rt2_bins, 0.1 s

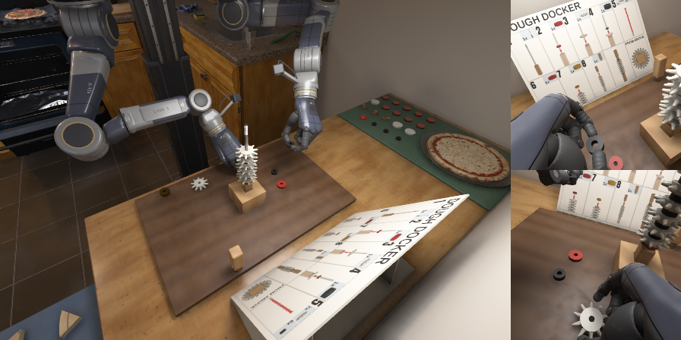R 406 53 48, 5 40 -92, 99 -12 0, 31, tips 15 15 124, 15 78 126, 7 43 74, -10 40 66, -21 39 60. L 522 131 161, -5 -40 -91, -99 14 0, 8, tips 18 -29 107, 18 -61 108, 7 -43 66, -10 -41 59, -21 -40 53. Base. Camera 878 -225 584, -57 39 -72, 55 84 2

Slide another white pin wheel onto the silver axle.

0 128 128 128 128 128 128 174 128 128 128 128 128 128 128 128 128 128 128 128 128 128 128 129 118 143 128 128 128 255 128 128 128 128 128 128 128 128 128 128 128 127 127 127 126 128 128 128
